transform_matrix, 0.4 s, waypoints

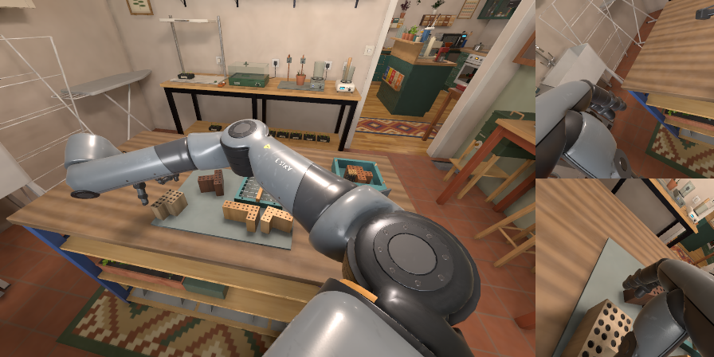R 678 -84 114, -10 -6 -99, 46 -89 1, 96, tips 17 -13 122, 29 106 123, 6 107 124, -13 41 67. L 535 283 307, 0 0 -100, -100 0 0, 96, tips 17 13 122, 29 -106 123, 6 -107 125, -18 -107 121. Base. Head -42 40. Camera 113 -35 537, 56 -52 -64, -67 -74 1
right matrix: 0.883 0.458 -0.103 0.678 0.454 -0.889 -0.061 -0.084 -0.119 0.008 -0.993 0.114; gripper: 0.096; thumb: 0.017 -0.013 0.122; index: 0.029 0.106 0.123; middle: 0.006 0.107 0.124; ring: -0.013 0.041 0.067
left matrix: 0.002 -1.000 0.004 0.535 -1.000 -0.002 0.004 0.283 -0.004 -0.004 -1.000 0.307; gripper: 0.096; thumb: 0.017 0.013 0.122; index: 0.029 -0.106 0.123; middle: 0.006 -0.107 0.125; ring: -0.018 -0.107 0.121
base: 0.000 0.000 0.000
head: -0.736 0.706

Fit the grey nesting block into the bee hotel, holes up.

right matrix: 0.881 0.465 -0.091 0.675 0.462 -0.885 -0.050 -0.084 -0.104 0.002 -0.995 0.090; thumb: 0.017 -0.011 0.123; index: 0.029 0.105 0.124; middle: 0.006 0.105 0.124
left matrix: 0.002 -1.000 0.004 0.535 -1.000 -0.002 0.005 0.283 -0.005 -0.004 -1.000 0.307
head: -0.735 0.706
